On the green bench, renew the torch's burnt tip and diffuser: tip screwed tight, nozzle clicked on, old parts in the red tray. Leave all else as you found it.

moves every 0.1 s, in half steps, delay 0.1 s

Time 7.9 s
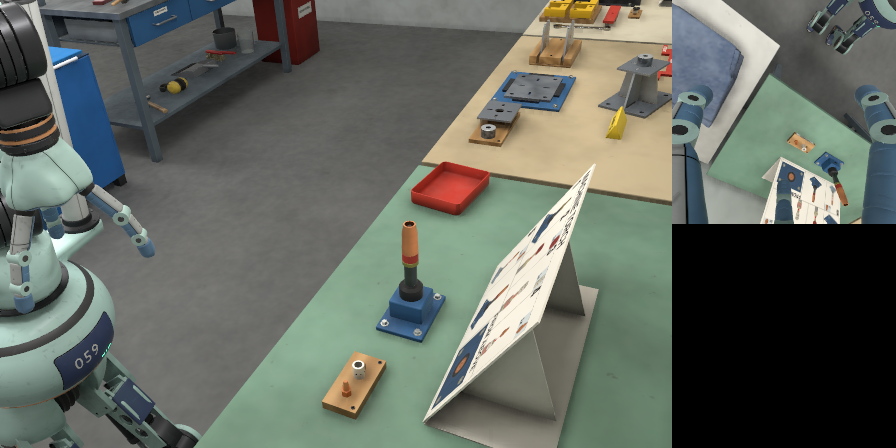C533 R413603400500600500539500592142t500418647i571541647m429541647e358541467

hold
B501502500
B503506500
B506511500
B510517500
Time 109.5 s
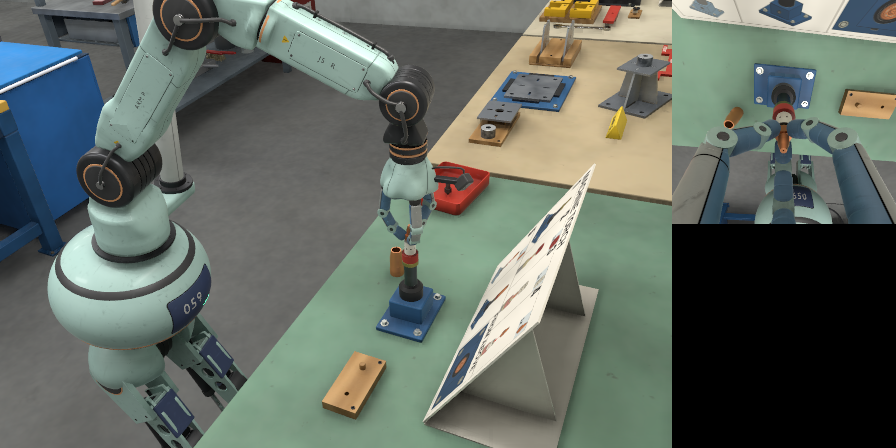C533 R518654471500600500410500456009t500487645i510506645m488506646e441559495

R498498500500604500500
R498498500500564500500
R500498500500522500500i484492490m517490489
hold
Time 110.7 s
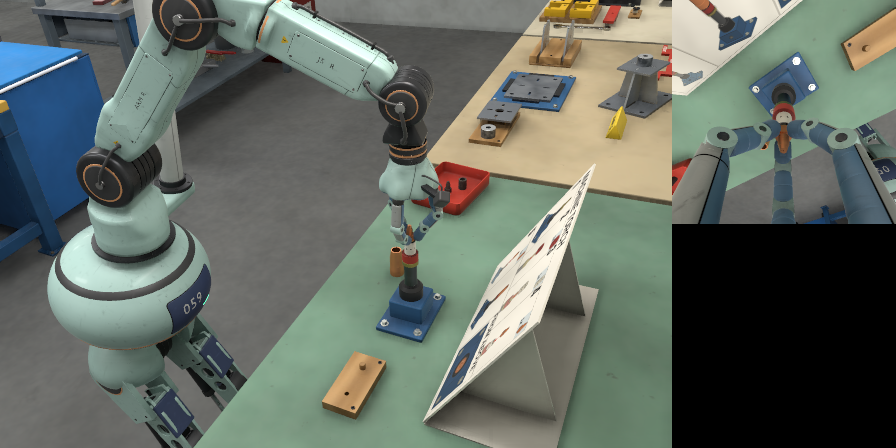C533 R518654471500600500400500499010t500487646i510507646m487506646e441559495

R500500502500462500500t500496500i504502500m497502500
R500500502500436500500i503501499
R498500500500408500500
R500500500500394500500
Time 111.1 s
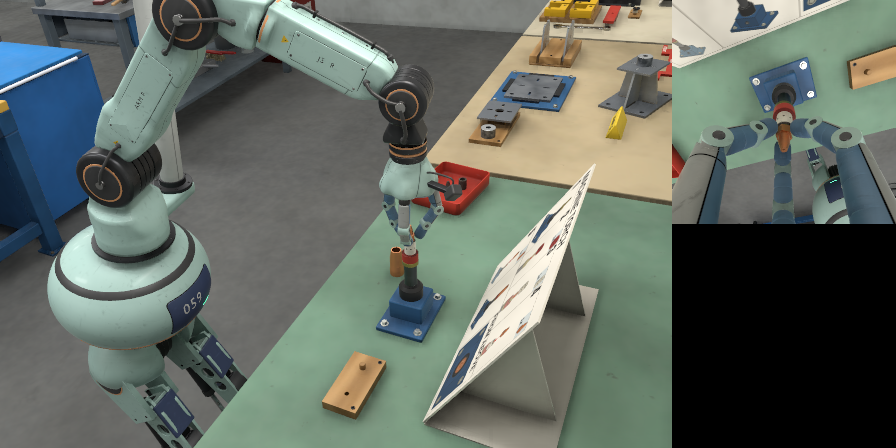C533 R518654471500600500409500459018t500483646i514509645m484508646e441559495

R500502500500394500500i501500500
R500502500500392500500t500498500i502501501m499501500
R500500498500392500500i502501501
R500498500500394500500i502501501m499502500
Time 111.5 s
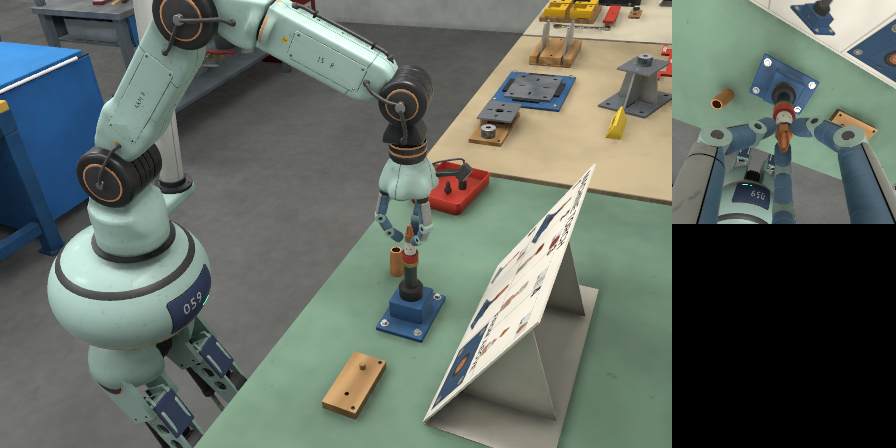C533 R518654471500600500466500406020t500482646i515509646m483508646e441559495

R500500500500394500500t500499501i502501501
R500500500500394500500
R500500500500392502500
R500500500500392502500
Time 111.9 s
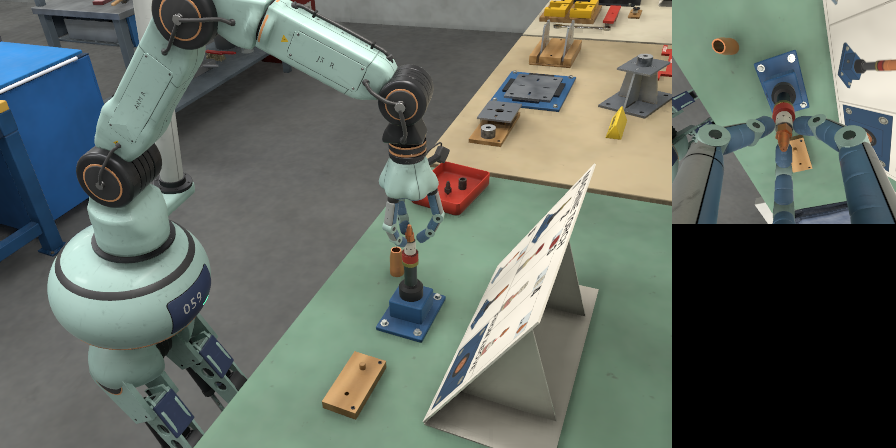C533 R518654471500600500545500411023t500480647i517510647m483510646e441559495

R500500500502394500500
R500500500502394500500
R500500500500392500500
R500500500500394500500
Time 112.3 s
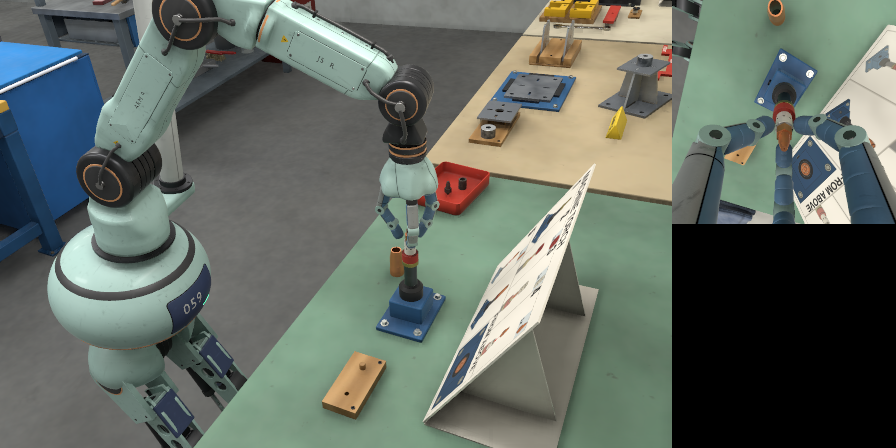C533 R518654471500600500596500471024t500480647i517510647m483510646e441559495

R500500500500394500500
R500500500500394500500
R500500500500392500500
R500500500500392500500
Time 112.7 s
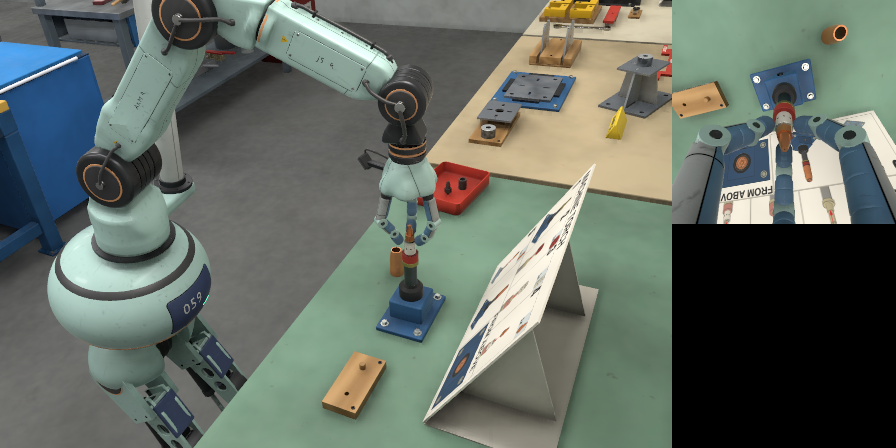C533 R518654471500600500587500549024t500480647i517510647m483510646e441559495

R500500500500394500500
R500500500500392500500
R500500500500392500500
R500500500500394500500
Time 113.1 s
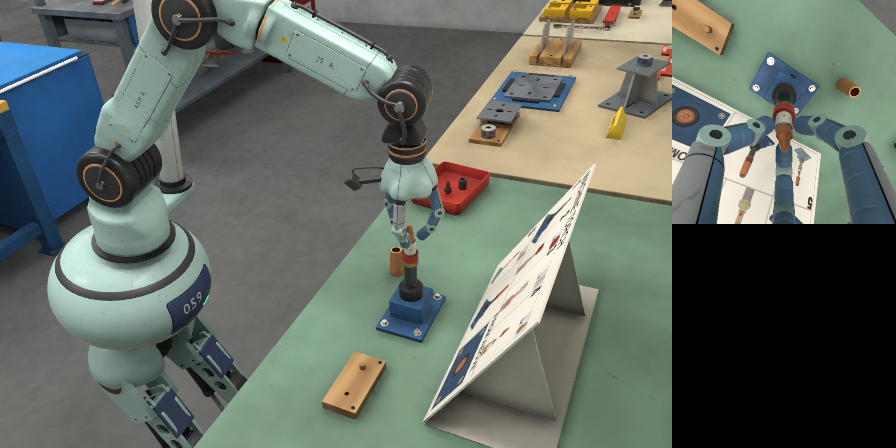C533 R518654471500600500524500597024t500480647i517510647m483510646e441559495

R500500500500392500500
R500500500500392500500
R500500500500402500500t500505500i496497500m504498500
R500500500500448500500
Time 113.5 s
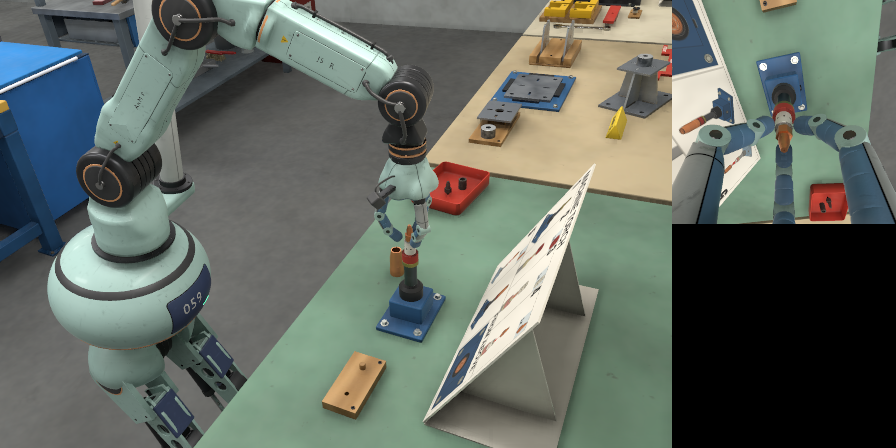C533 R518654471500600500447500585023t500481647i517510647m483510646e441559495

R500500500500502500500t500506500i495497500
R500500500500556500500t500504500i496498500m504498500
R500500500500594500500t500501499i499500499m502499500
R500500500498608500500t500507496i492496495m507495496
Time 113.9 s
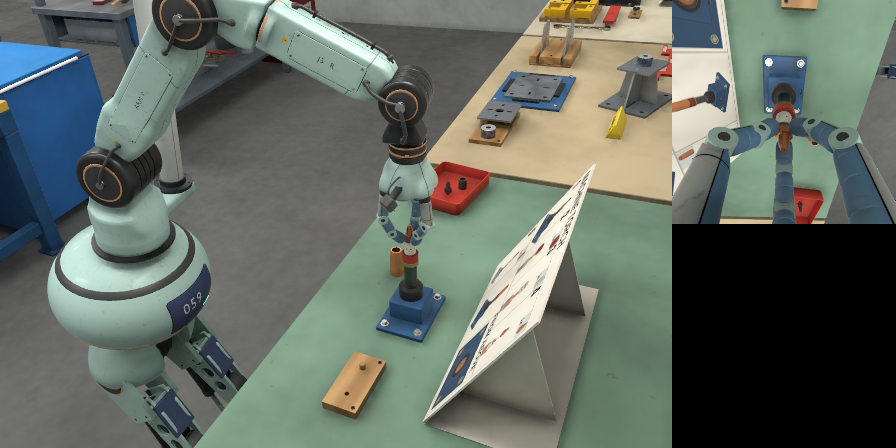C533 R518654471500600500460500592013t500486647i513507647m487508647e441559495

R500500500498610500500t500513493i483491490m515490491
R500498500500610500500t500518490i477488485m521487485
R500498500500612500500t500518489i477487484m521486484
R500498500500610500500
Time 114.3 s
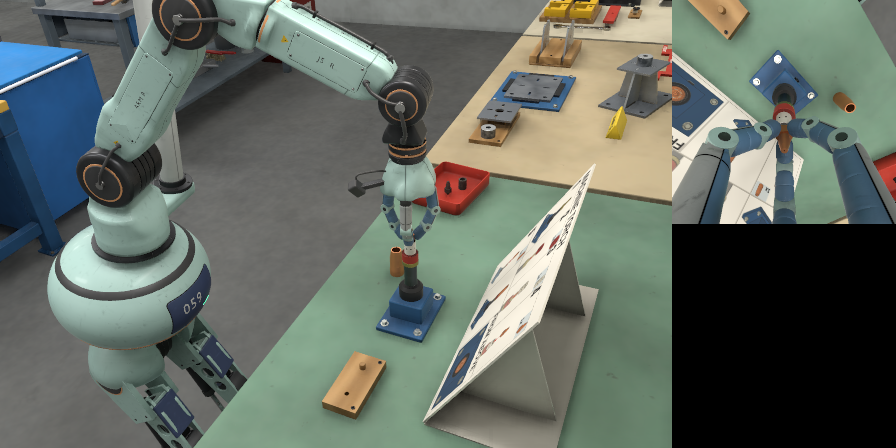C533 R518654471500600500541500591009t500488646i511506646m489507646e441559495

R500498500500610500500
R502498500500612500500i477488484
R502498500500610500500
R500496498500610500500
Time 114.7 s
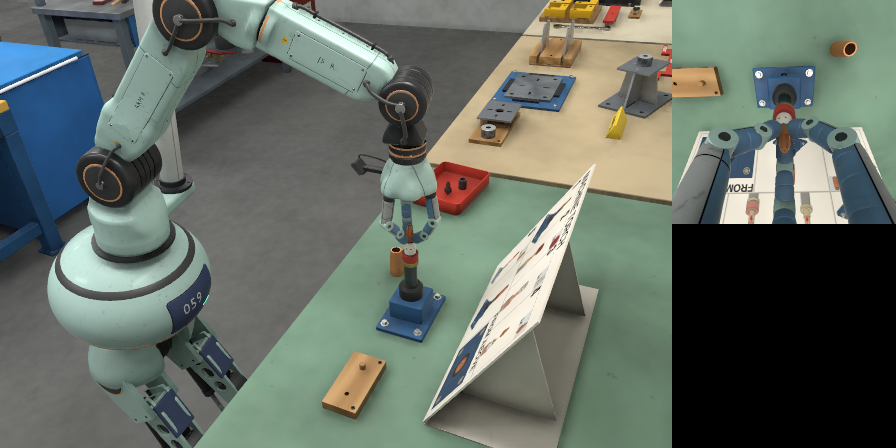C533 R518654471500600500595500531009t500488646i511505646m489507645e441559495

R500496498498610500500
R500498498498612500500
R500498498500612498500
R500496498500610498500
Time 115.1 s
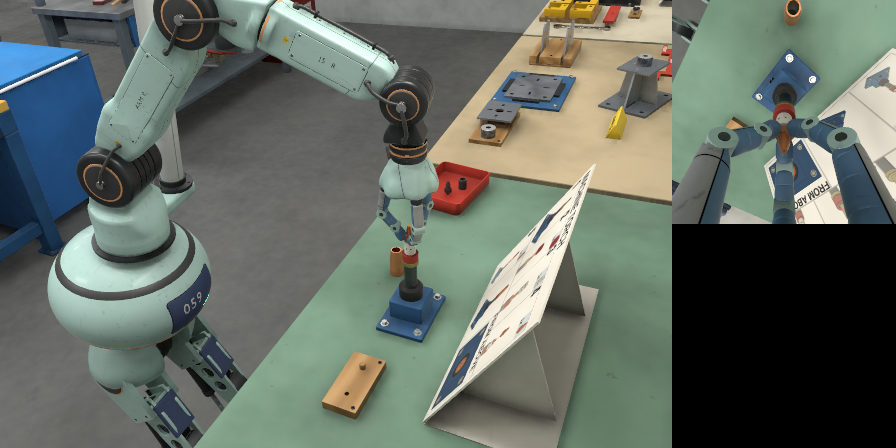C533 R518654471500600500587500450009t500488646i511505646m489507645e441559495

R500496498500606500500
R500496498500584500500
R500496498498560500500
R500496498498546500500
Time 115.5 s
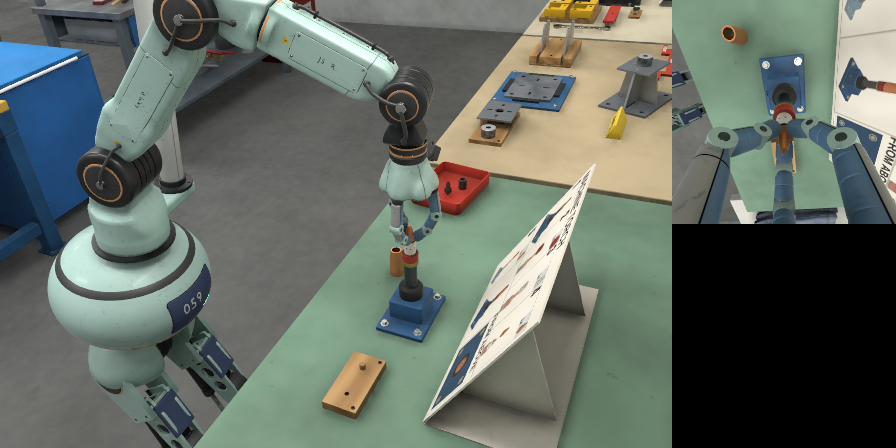C533 R518654471500600500534500406009t500488646i511505646m489507645e441559495

R500496498500544500500
R500496498500544500500
R500496498500544500500
R500496498500546500500
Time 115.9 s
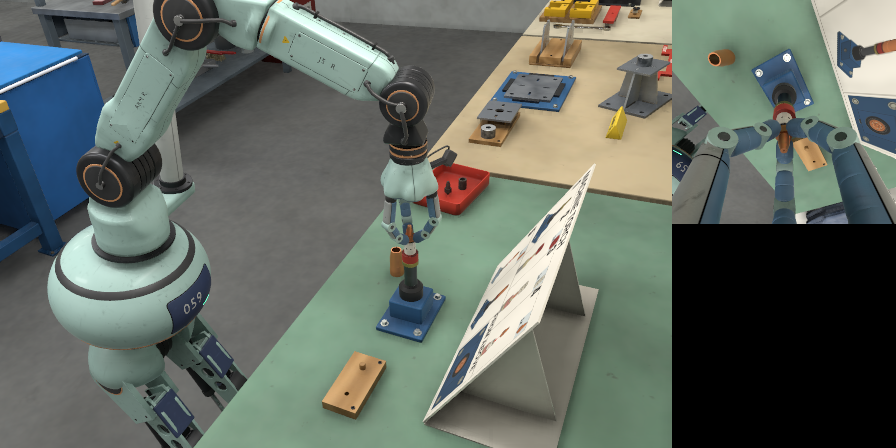C533 R518654471500600500501500400009t500488646i511505646m489507645e441559495

R500496498500544500500
R500496498498532500500i476491484m519484485
R500496498498522500500
R500496498500516500500
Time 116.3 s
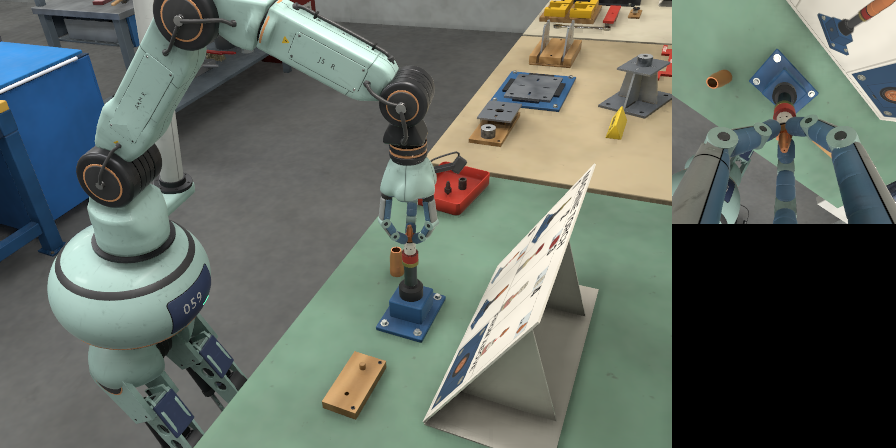C533 R518654471500600500473500404009t500487646i512504646m490508645e441559495

R500500500500500500500i475492484m517483485
hold
hold
hold
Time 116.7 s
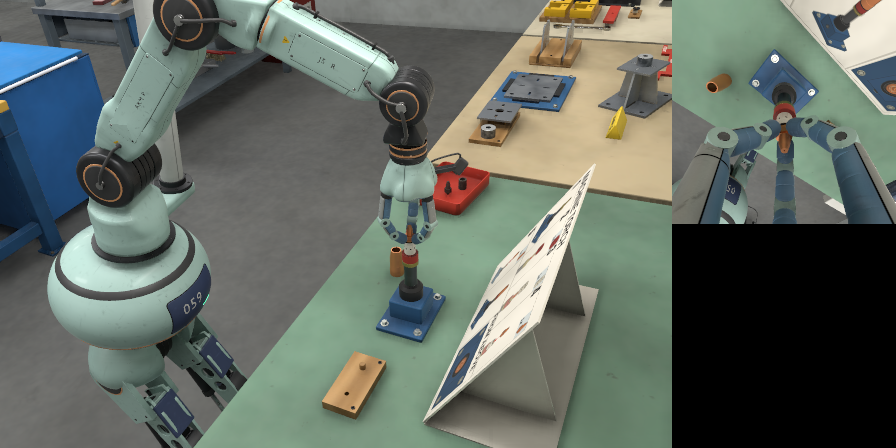C533 R518654471500600500472500404009t500488646i512504646m490507645e441559495

hold
R500500500500502500500
R500500500500508500500
R500500500500514500500
Rt501518490i474492484m517482485
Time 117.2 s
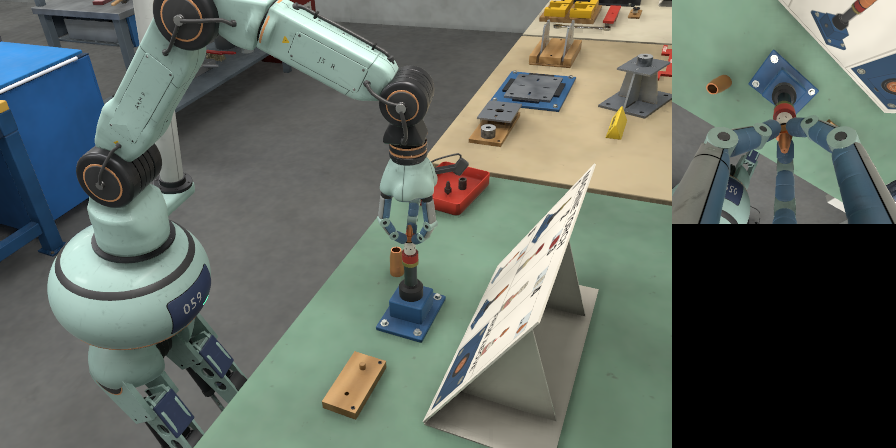C533 R518654471500600500467500406009t500488646i512504646m490508645e441559495

R500500500500504500500
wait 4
Rt501518490i474493484m516481485
hold
hold
R500502500500500500500t500509495i486496493m510491493
R500502500500498500500t500501500i499500500m501500500
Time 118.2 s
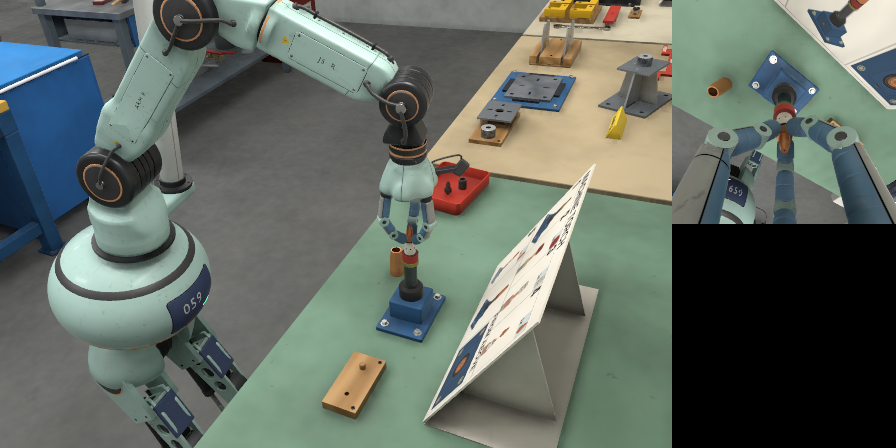C533 R518654471500600500466500406010t500488646i512504646m490508645e441559495

R500502498500496500500t500498500i502501500m498501500
R500500498500496502500t500499500i500501500m499500500
R500494500t500498500i501501500m498500500
R500484500500500500500t500496500i503503500m496502500
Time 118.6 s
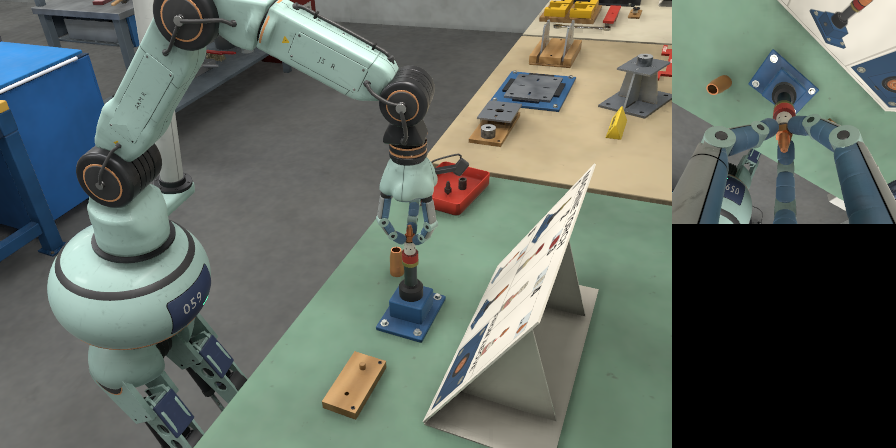C533 R518654471499600500468500405014t500485646i514505646m488509645e441559495

R500462500t500484500i513510500m485507501
R498446502t500486500i511509500m487506501
R499442512t500491500
R499448522m497501500
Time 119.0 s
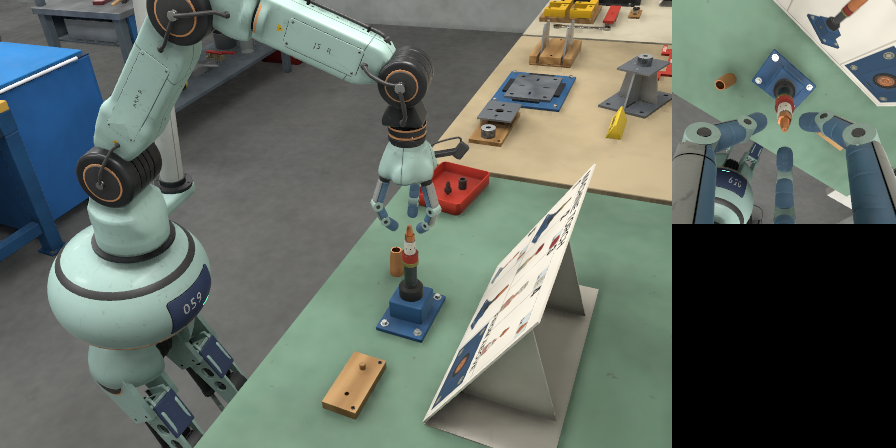C533 R518644472500600500468500405042t500470646i525514646m475515646e438557496

R496472538m499500500
R495502554500502500500
R493532568
R492558576500502500500
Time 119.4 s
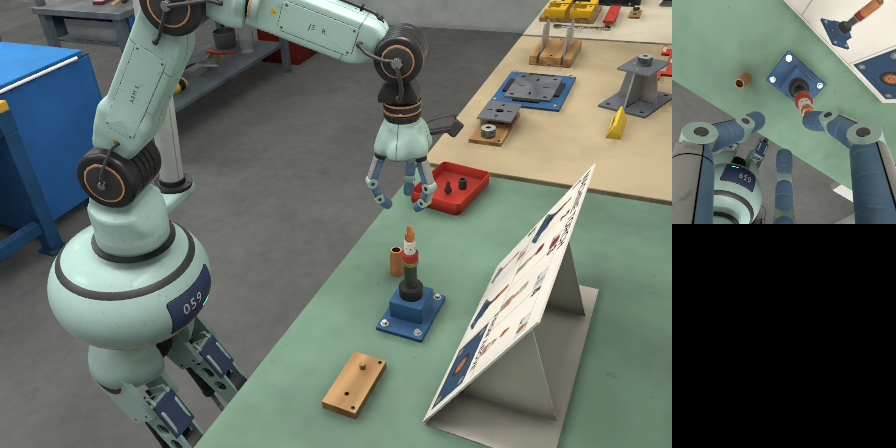C533 R516643483500600500467500406044t500470646i526515646m475515646e435554500

R491574572
R493584566
R495592556502502500500
R494594548
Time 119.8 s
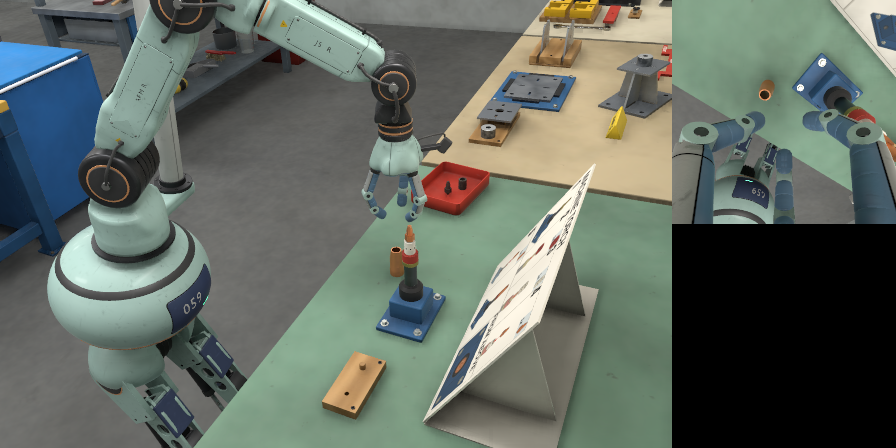C533 R515661498499600500466500406044t500470646i526515646m475515646e439556505

R496588534
R497576520500502498500
R498556508
R500536504
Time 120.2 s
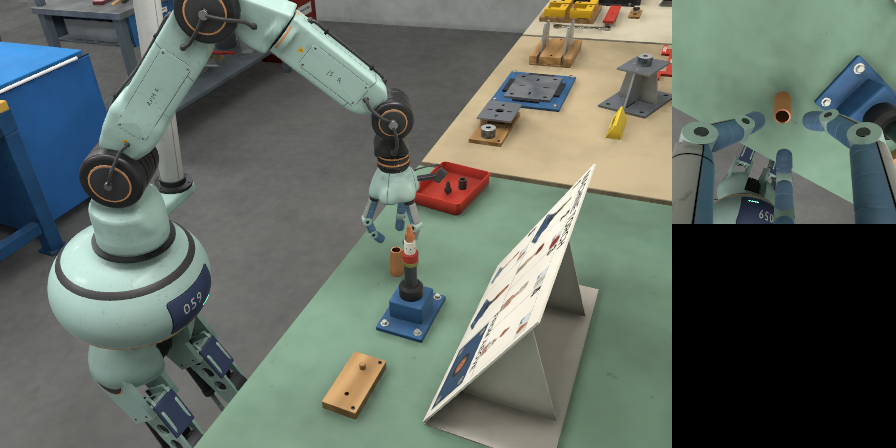C533 R514678503500600500465500406044t500470646i526515646m475515646e446561506

R500516502
hold
hold
hold
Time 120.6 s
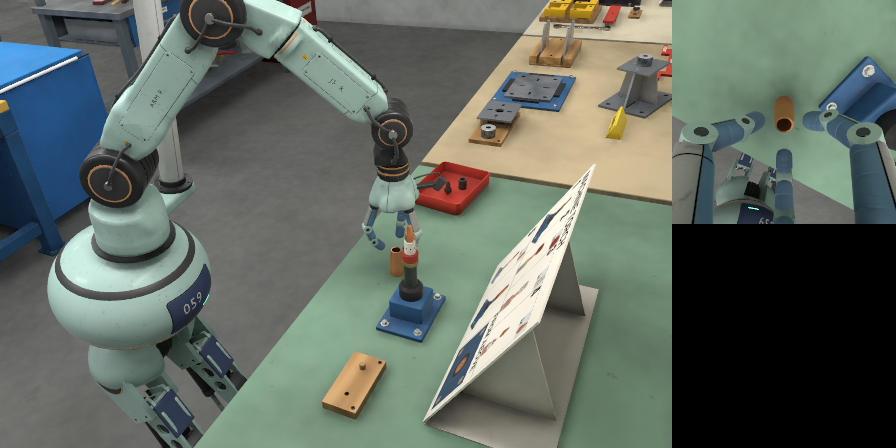C533 R514680504500600500465500406044t500470646i526515646m475515646e447562506

R500510498
R502522498
R502538498
R500548500
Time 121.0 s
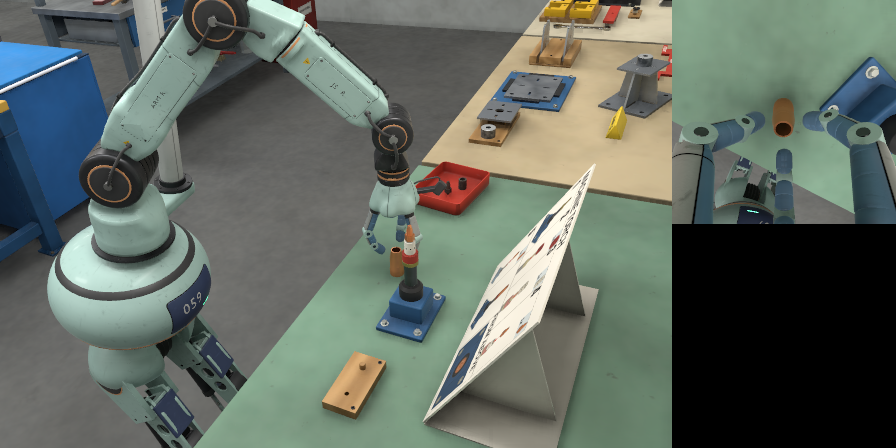C533 R514685503500600500465500406044t500470646i526515646m475515646e449564506

R500548500
R500540500
R500528500
R498520500
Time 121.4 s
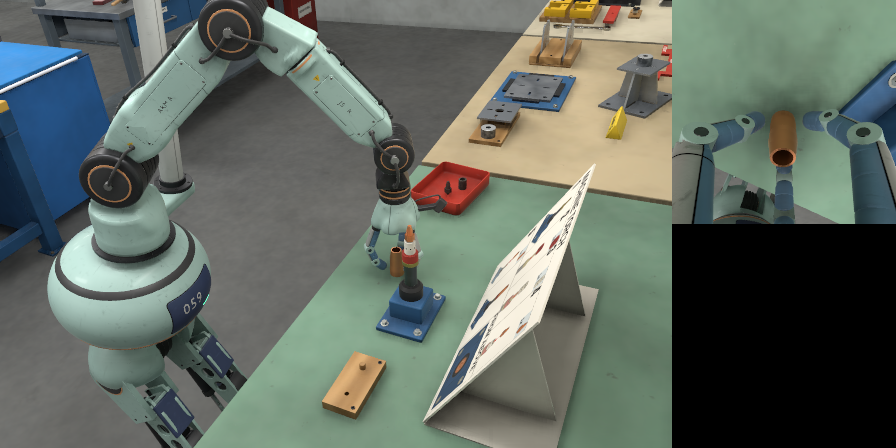C533 R514693503500600500465500406044t500470646i526515646m475515646e454568505

hold
hold
R500500500
Rt500511500i491495500m510494500
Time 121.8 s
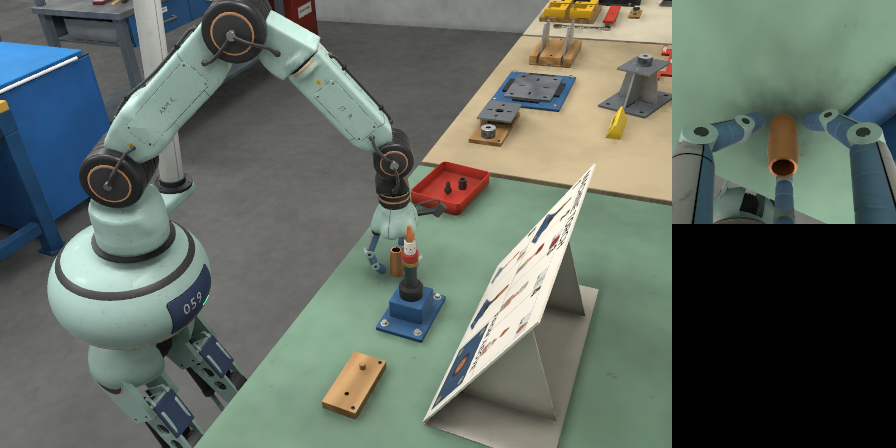C533 R514695503500600500465500406044t500470646i526515646m475515646e454569505

hold
Rt500510500i490495500m509494500
Rt500502499i496498499m504498498
Rt500505497i494496496m507496495
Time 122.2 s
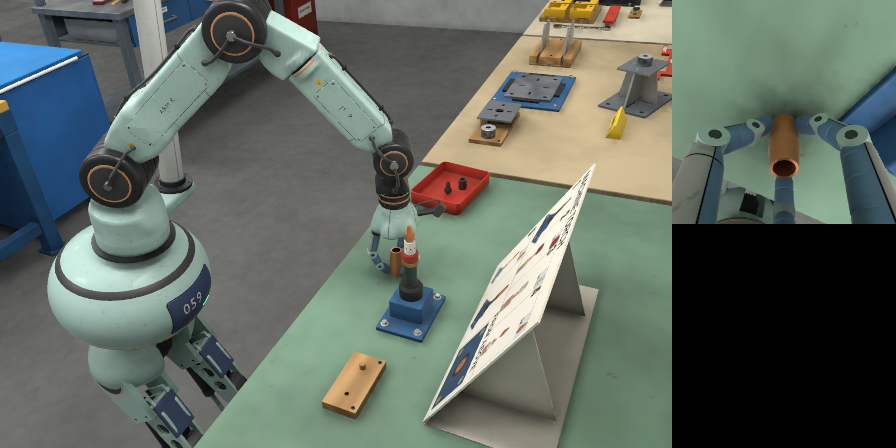C533 R514695503500600500465500406025t500480647i518510647m483510647e454569505

Rt500508496i491494495m510494494
Rt500506497i493496496m507495496
Rm506496497
hold
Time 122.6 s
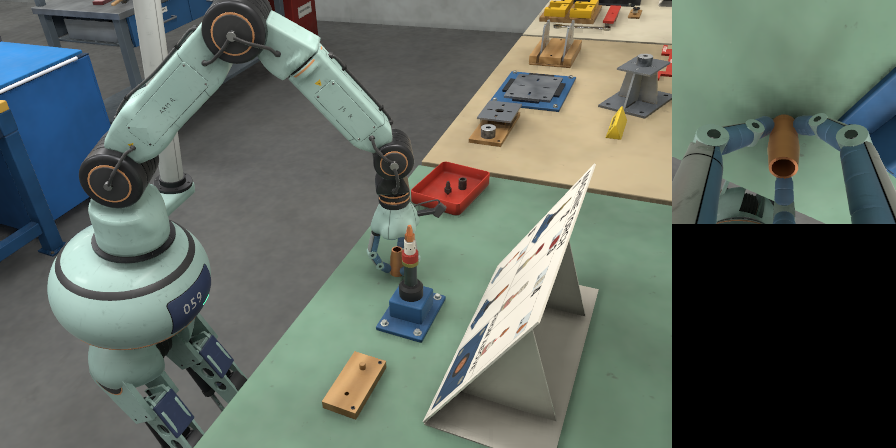C533 R514695503500600500465500406023t500480646i517509645m484510645e454569505

Ri494497497
hold
R500494500
R500484500
R500466498
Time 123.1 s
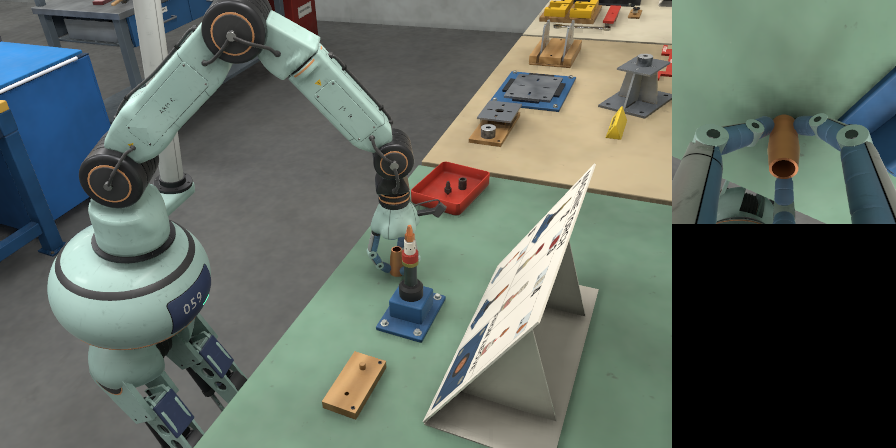C533 R514694503500600500465500406023t500480646i517510645m484510645e453568505

R500448498
R502428494t500506498i493496497m507495497
R501410488t500507497i491496496m508494496
R503402478t500508496i490495495m510493495
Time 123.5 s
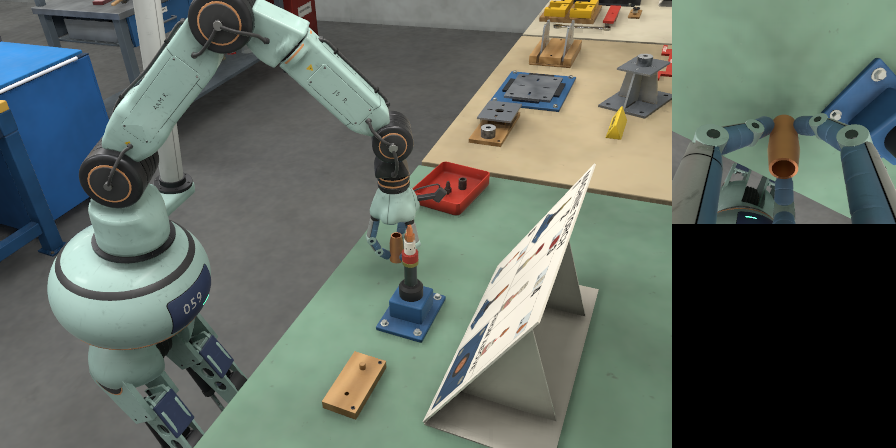C533 R514681502500600500465500406023t500480646i517510645m484510645e446561505

R502404468t500509496i490494495
R504408458
R506410450
R507418440
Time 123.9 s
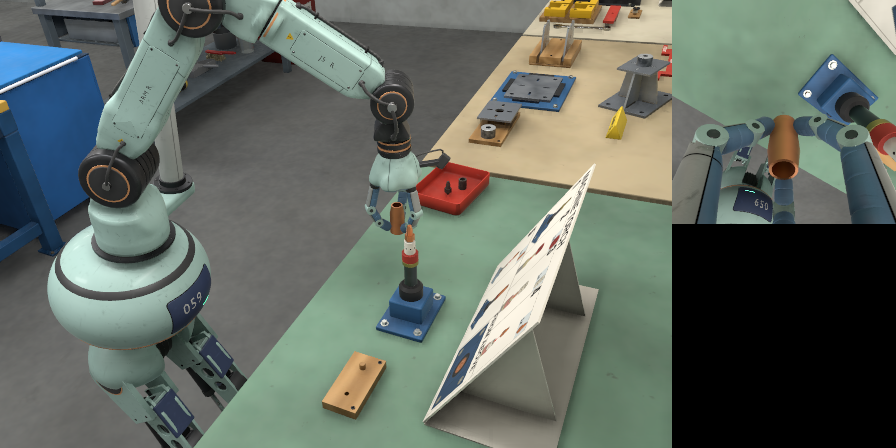C533 R515660494501600500465500406022t500481645i517510645m484509645e438555503

R509426432
R509436428
R507452430
R505472438
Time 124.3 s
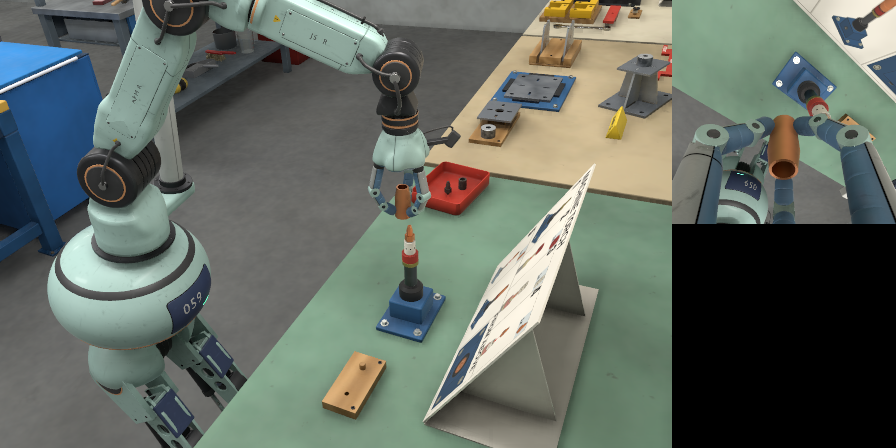C533 R517644480500600500465500406022t500481645i517510645m484509645e436555498

R506492452
R505510472
R502524490
R500528498
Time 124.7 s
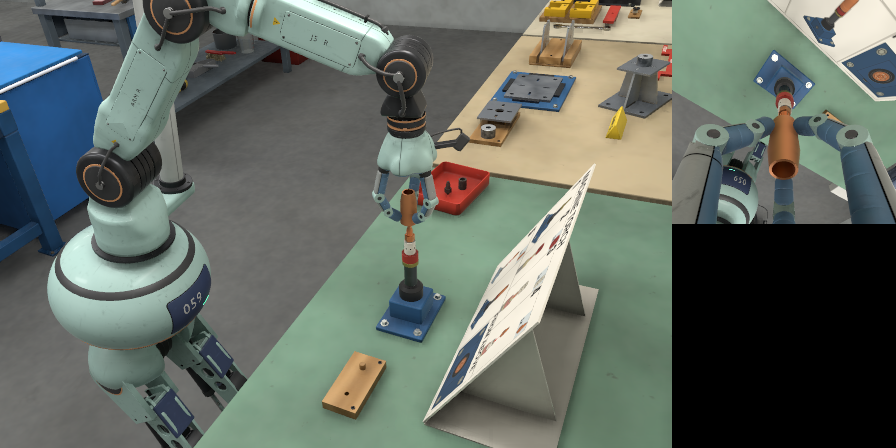C533 R518644471500600500465500406022t500481645i517510645m484509645e438557495

R500524500
R498516500
hold
R500502502
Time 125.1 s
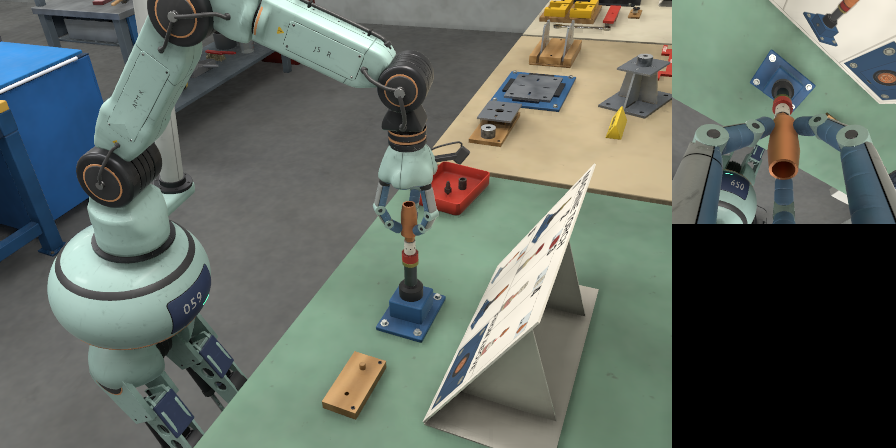C533 R518649471500600500465500406022t500481645i517510645m484509645e439558495

hold
R500500500
R500500500
R500504500
R500508500
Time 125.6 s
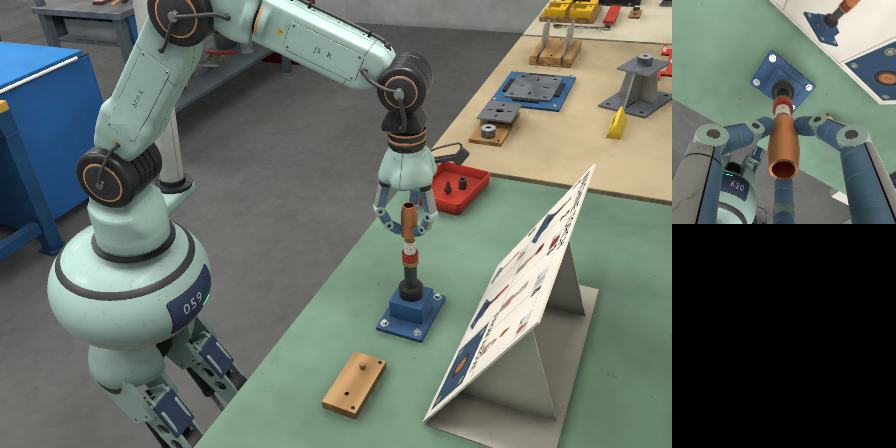C533 R518649471500600500465500406022t500481645i517510645m484509645e439558495

R500510500
R500510500
R500508500
R500506500500492500500
